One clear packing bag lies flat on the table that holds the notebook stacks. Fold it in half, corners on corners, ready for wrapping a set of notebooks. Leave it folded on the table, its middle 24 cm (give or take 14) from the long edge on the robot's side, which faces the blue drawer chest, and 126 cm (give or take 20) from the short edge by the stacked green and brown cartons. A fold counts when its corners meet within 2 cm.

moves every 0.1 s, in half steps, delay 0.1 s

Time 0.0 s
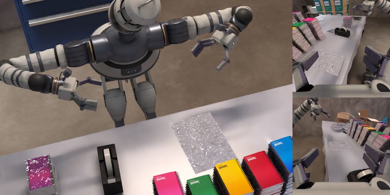C547 R437827556597523491495485401120e336840604 L537825591433543440436508577120e581842679

hold
R500492500 L500492500
R500476503499500499500e500480503 L500476503497500500500e500486497
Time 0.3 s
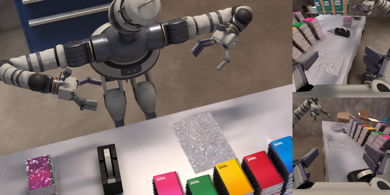C547 R437827556597523491495485401120e336840604 L537825591433543440436508577120e581842679

R498454504497500500500e498460504 L498454504e500470497
R498438504497500500500e500446506 L497440506e501454499
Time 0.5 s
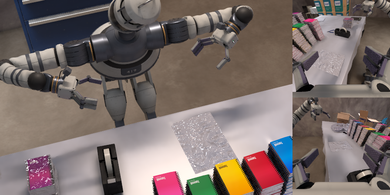C547 R437823556597523491495484401120e336836604 L537820591433542439436510577120e582839678

R500446503e500446503 L498446504499500499500e500450500
R500454500500500500500e500448506 L500454500e500452503
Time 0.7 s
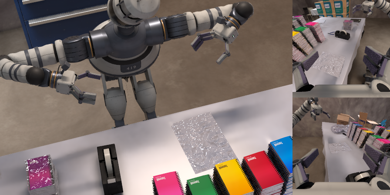C547 R437817557597523491495483402120e336831604 L536815592433542439436510577120e582834678

R500462500e500446508 L501462499500500500500e498452507
R500476497e498444513 L502476496503500500500e497452511
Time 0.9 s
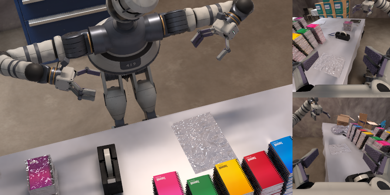C547 R437812557597523491495483402120e336826605 L537811592433542439437510577120e582830679

R502498493504500502500e498462507 L502496493504500502500e498468510
L503506494
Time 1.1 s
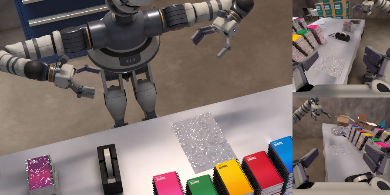C547 R437811556597522492495483402120e336821606 L537809591432542439437509577120e581826680

L503510497503498500500
hold
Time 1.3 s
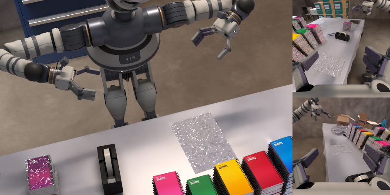C547 R437813555597523492496485401120e336821606 L537811591432542440437508577120e581826680

hold
hold
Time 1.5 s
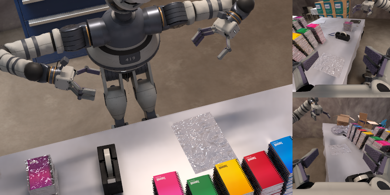C547 R437812556597523492495485401120e336821606 L537810591433543439436508577120e581826680

R503498500
R510492499497500497500
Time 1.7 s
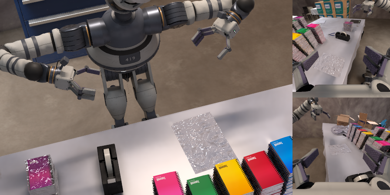C547 R437812556597523492495485401120e336821606 L537810591433543439436508577120e581826680

R524480497496498493500
R541468494493494490500
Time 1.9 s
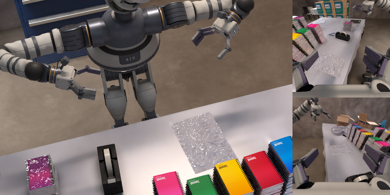C547 R439811556597522492495484401120e337820604 L537810591433543439436508577120e581826680

R560456491492492486500
R578446490491492481500
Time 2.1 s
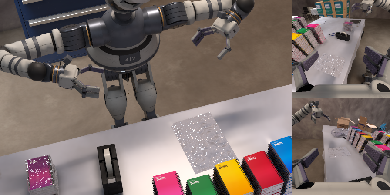C547 R444807555598518494498481402120e339818600 L537810591433543439436508577120e581826680

R592440488491492476500
R607436485491496473500
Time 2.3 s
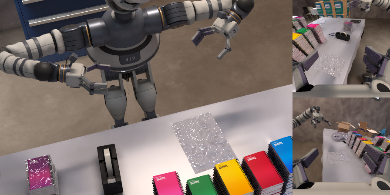C547 R453801554599511497499479402120e343815593 L537810591433543439436508577120e581826680

R618438472490502471500e569462419
R628444452487512474500e585464415
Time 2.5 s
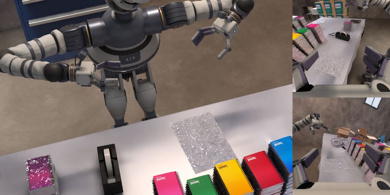C547 R464795552600502498498476403120e350811585 L537810591433543439436508576120e581826680

R633460428484524477500e601470414
R641486410484538482500
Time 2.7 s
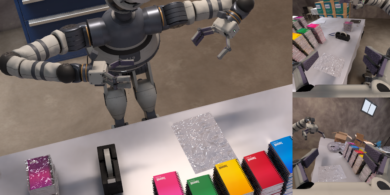C547 R477791546600494492491471405120e359807577 L537810591433543439436508576120e581826680

R645520403485548495500e627490423
R642556412485552511500e637498433 L500500500
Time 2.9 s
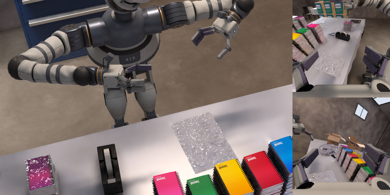C547 R491791537597490479477467408120e371806570 L537810591433543439436508576120e581826680

R640594427489552529500e645506444
R629624451490548545500e649516457
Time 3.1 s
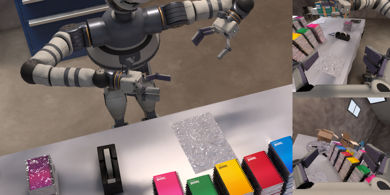C547 R504799529593496464465461415120e385806564 L537810591433543439436508576120e581826680

R615648477491542561500e650520473
R596664503492534573500e645524488
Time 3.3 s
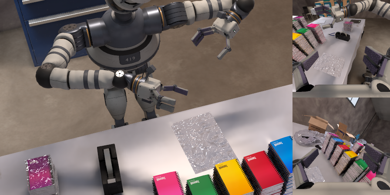C547 R516813526587511451462452421120e399808561 L537810591433543439436508577120e581826680

R575668531491526582500e641526502
R555668556494514588500e633530513
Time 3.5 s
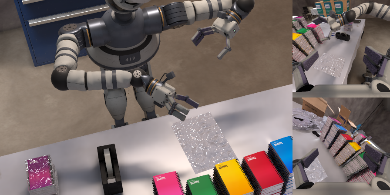C547 R524828528577530443469440426120e413811561 L537810591433543439436509577120e581826680

R535654576495504586500e618530521
R520632586499496581500e604526526
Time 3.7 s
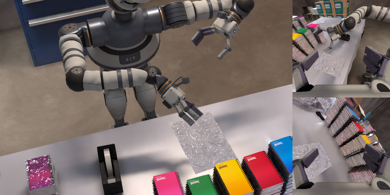C547 R528843534564549441486432428120e424814563 L537810591433543439436509577120e581826680

R507610587502490572500e588524527
R499586578502488561500e571518527
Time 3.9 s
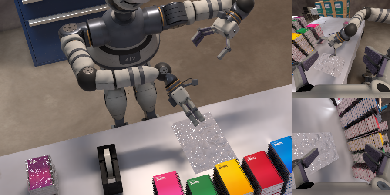C547 R529855543552563443504431428120e432816565 L537810591433543439436508577120e581826680

R495562565502488550500e554514526
R494540546502492534500e537510520
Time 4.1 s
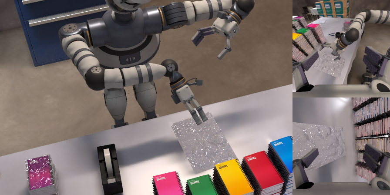C547 R529861549543571445519433428120e438818567 L537810591433543439436508577120e581826680

R498522527502496520500
R498510510
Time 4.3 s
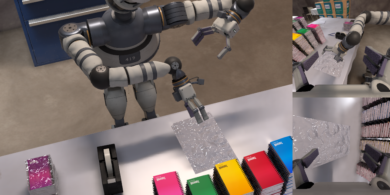C547 R528864553538575446526435428120e440819569 L537810591433543439436508577120e581826680

R499502501501500501500
hold
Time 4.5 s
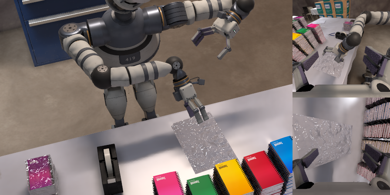C547 R528864553538575446526436428120e441819569 L537810591433543439436508577120e581826680

hold
R502512487500500500460 L498518486511498503460
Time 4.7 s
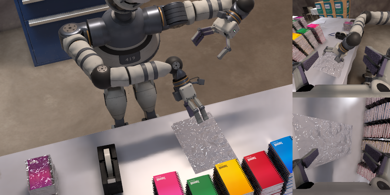C547 R528864553538576446526436428120e441819569 L537810591433543439436508577120e581826680

R501526475500500500460 L497536470522496506460
R498538466500500500460 L496548460529494508460
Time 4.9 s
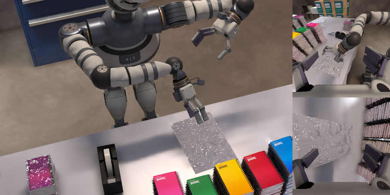C547 R528866551538576446526436428120e441820569 L536813589433545442435502576120e582824678

R497538467 L497546462528492510500
R498536469499500499460 L497546465527492508500
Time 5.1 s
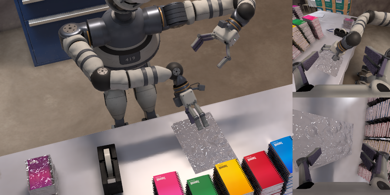C547 R528870547538576447526436428085e440822568 L536818585432549445434493575120e582822676

R498534469499500499461 L496546463527492508500
R500536467 L494548462528492510500
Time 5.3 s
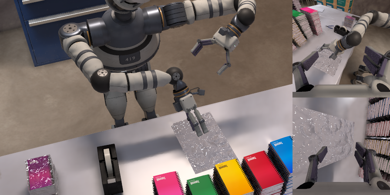C547 R528874544538575446526436428080e440824568 L536822581432551448433484572115e583819673

R500536470 L496548463529492508460
R499536482 L497546465529492508460
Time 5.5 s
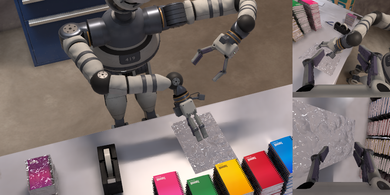C547 R528877541538575446526436428051e439826568 L535827577431554452432475568080e583817669

R495530494500502500500 L496544463527492508460e502482458
R474520510500508500500 L496546463527492508460e502484455
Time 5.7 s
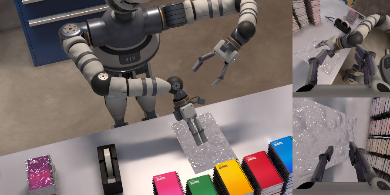C547 R528880540538575446526436428046e439828568 L535831574431557455431466564074e583814665

R451510524500514500500 L496548463527492508460e500486453
R435502530500518500500 L496544463527492508460e496484449
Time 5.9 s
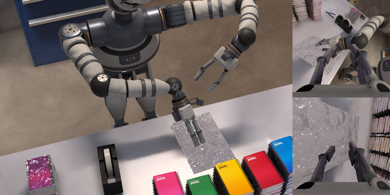C547 R524881542536575444523435427045e437828567 L535836570430559459431459559039e583813660

R432502533501518501500 L496546463529492508461e493486449
R432502533501520501500 L496546463529492508500
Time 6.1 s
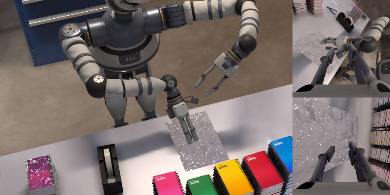C547 R517881546533575443518435426045e433828565 L534840567429560463431451553038e582812655

R434502532501520501500 L496544463527492508500
R432502533501520501500 L496548463527492508500
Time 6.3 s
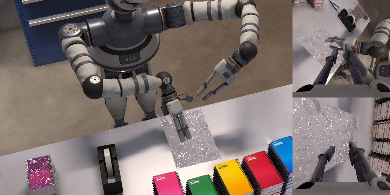C547 R511881549529575441513435425045e430827564 L534845563428561467431444547000e581811649

R434500532500518503500 L496546463527492508500
R454490521500512503500 L496546463527492508500
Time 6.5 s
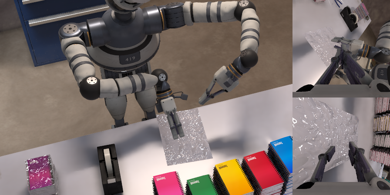C547 R505881552526575439509435424045e428827563 L533849560427562471432438540000e580810644

R480482516 L496546463527492508500
R499480537501504501500 L496546463527492508500e481520438
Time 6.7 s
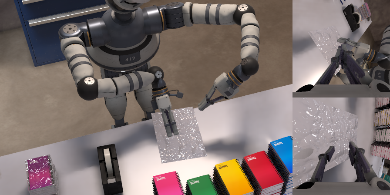C547 R502880553524575439507435424046e427826563 L533854556426562475433433532000e578811637

R504488572e535504511 L496544463528492507500e478530438
R505494596 L496546463529492508500e475538438
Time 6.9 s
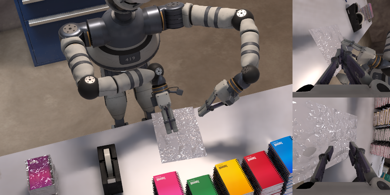C547 R502878559524575439507436424046e429826564 L532858553424562480434428524000e576814631

R505498602 L497546462528492510500e471538440
R506496604e564478531 L496546460527492508500e467542438
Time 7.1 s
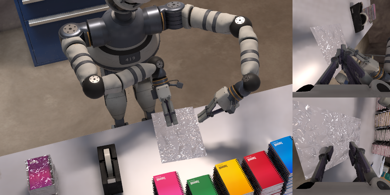C547 R503878569524575439507436424046e434827566 L532862549423562484437424515000e573817625

R505500602501500501500e568456535 L496546463527492508500e463544439
R501514600510500502500e560470535 L494546462527492508500e451548436
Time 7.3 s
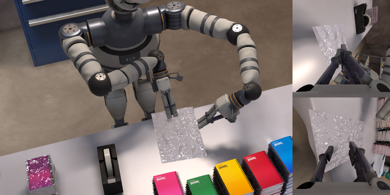C547 R503877579524575439507436424046e441823569 L532867545421561488438422507000e570822619

R497530590518500502500 L496544466527492508500e446546439
R498526559517500503500 L495528474517494503500e460532458
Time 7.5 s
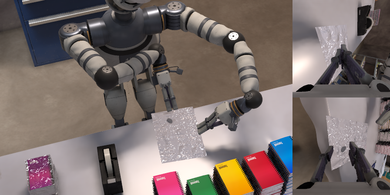C547 R503880588523578442507440421046e445823571 L531871542420559492441419498000e564826612

R499512525 Le482514484
L500500497500498500500
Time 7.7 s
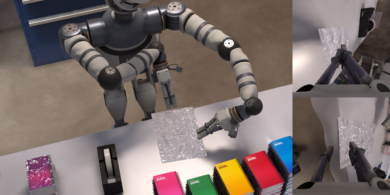C547 R503882591522580445508442419046e446824572 L531873540419559493441419495000e562828610

hold
R500502500
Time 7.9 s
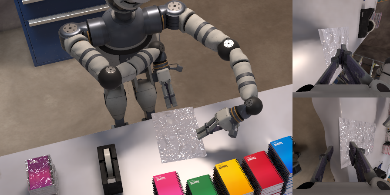C547 R503882591522581445508442419046e446824572 L531872540419559493442419494000e562828610

hold
R500504492496496498500 L497502500
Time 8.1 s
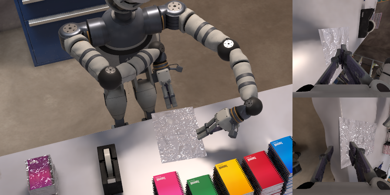C547 R503882591522581445508443419046e446824572 L531873540419559492442419494000e562828610

R499510476486490497500 L490506498
R500520465483488497500 L485508498500498500500
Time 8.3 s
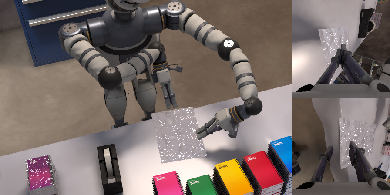C547 R503883589525579443510440421046e446824572 L530873540419559492442419494000e562829610

R504524466 L482508498
R507518475497498500488 L483508499500498500500e507510507
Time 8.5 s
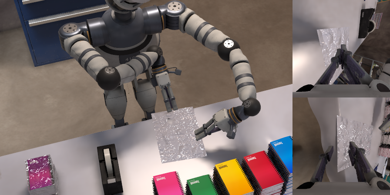C547 R503885586527576440512436424046e444824571 L528874540419559492442419494000e562829610

R506506483 L483510497500498500500e505514506
R502496490500500500475 L483510497e504512507
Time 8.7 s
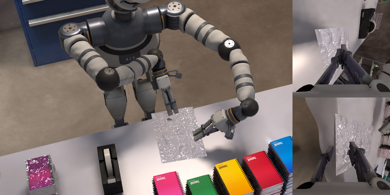C547 R504886584527576440512436424046e444824571 L527875540419559491442419494000e563830611

R500490494 L483508497500498500500e503508503
R500486497503500500466 L482508498500498500500e501504504
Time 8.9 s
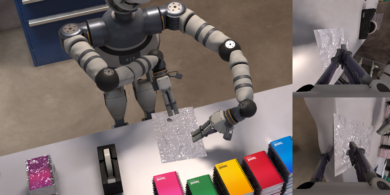C547 R504885583527576440512436424042e444824570 L525875540420559491442419493000e563831611

R501486499 L482510498
R501484499506500500486 L482510498500498500500
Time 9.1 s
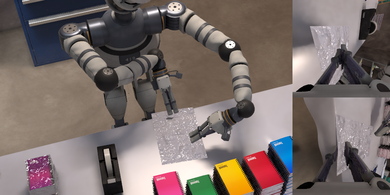C547 R504884583527576441512437423012e443823570 L523876539420559491442419493000e563831611

R500484500507500502500 L482510498
R500486500507500502495 L482510498500498500500
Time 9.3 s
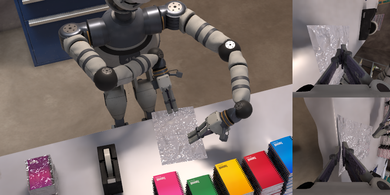C547 R504882583527578443512439422005e442822569 L521878539420559490442419492000e563832611

L483508497
R497490508508500500500 L482508498500498500500
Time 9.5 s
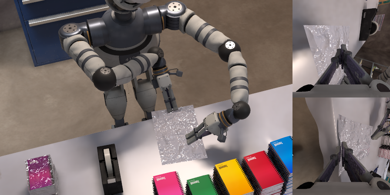C547 R504881583526579444512440421002e441822569 L520878539420559490442419492000e563832611

R494478522523500504500 L482508498
R492460527535500506500 L482510498500496500500
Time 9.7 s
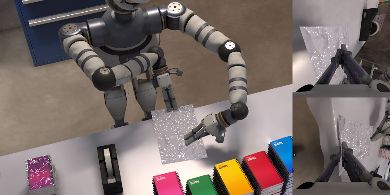C547 R503879585526582449513445418002e440821568 L518879539420559489442419492000e563832611

R497444517541500506500 L482510498
R499436501542500507500 L487514498
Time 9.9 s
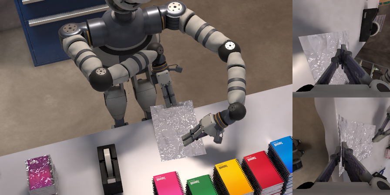C547 R503874587524589460514456411002e437820567 L516880538420559488442419491000e563833611

R502434490542500507500 L493518498
R504442475542500507500 L499524499
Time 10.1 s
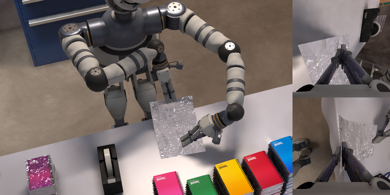C547 R503868586522594473515469406002e434818565 L515882538420559488442419491000e563833611

R507454455541500506500 L500524500
R507472452534500504500 L500520500
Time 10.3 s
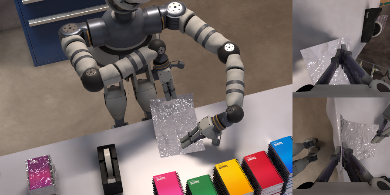C547 R503863583519597486516483403002e431818564 L515884538420559488442419491000e562835611

R505486470 L500512500
R503496492506500500500
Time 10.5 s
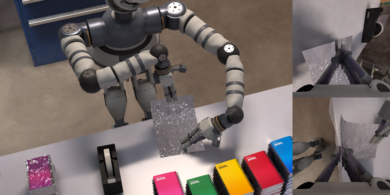C547 R504861579518598495516492402002e430819564 L515885538420558488442419491000e562835611

R501500499
hold
